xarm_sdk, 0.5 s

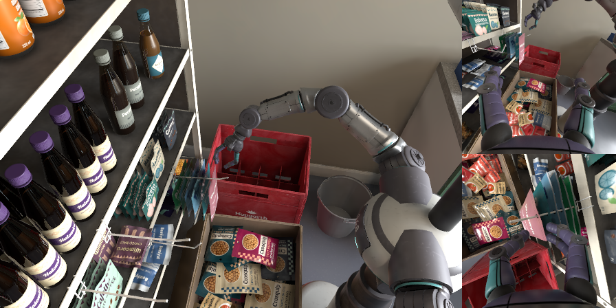R 497 -201 970, 43 41 -81, 90 -20 38, 20, tips 0 -17 96, 8 14 96, -8 14 97. L 337 256 1004, 18 -97 -18, -98 -20 9, 83, tips 0 50 96, 8 -49 97, -8 -49 97. Camera 340 453 1790, 13 -64 -76, -98 -19 0
right.set_servo_cartesian([497.3, -201.2, 969.8, 154.8, -27.1, 89.5])
right.set_gripper_position(200)
right.move_thumb(0.0, -17.2, 96.1)
right.move_index(7.6, 13.8, 96.5)
right.move_middle(-7.6, 13.6, 96.8)
left.set_servo_cartesian([336.9, 256.1, 1004.5, 153.8, -78.7, -52.9])
left.set_gripper_position(850)
left.move_thumb(0.0, 50.0, 96.0)
left.move_index(7.6, -49.4, 96.7)
left.move_middle(-7.6, -49.4, 96.7)

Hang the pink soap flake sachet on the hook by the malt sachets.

right.set_servo_cartesian([503.5, -198.8, 964.5, 154.8, -27.2, 89.9])
right.set_gripper_position(168)
right.move_thumb(0.0, -14.2, 96.4)
right.move_index(7.6, 13.7, 96.4)
right.move_middle(-7.6, 13.3, 96.6)
left.set_servo_cartesian([336.8, 256.1, 1004.5, 153.9, -78.7, -53.0])
